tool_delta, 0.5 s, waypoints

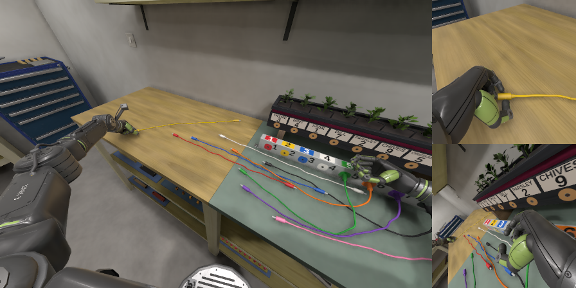R 457 387 299, -96 21 17, 17 1 98, 8, tips 17 30 106, 18 64 107, 6 44 74, -10 40 66, -22 39 60. L -450 505 651, 41 85 32, 68 -5 -73, 9, tips 18 -30 107, 18 -63 107, 6 -44 72, -10 -41 63, -22 -40 56. Base. Camera 504, 0 68 74, 100 0 0

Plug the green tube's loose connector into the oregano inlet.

R500500500500500500501t500499500i500500500m500500500r500501500l500500500 L521502467500500500501t500500500i500500500m500501501r500500503l501500503 B500500500
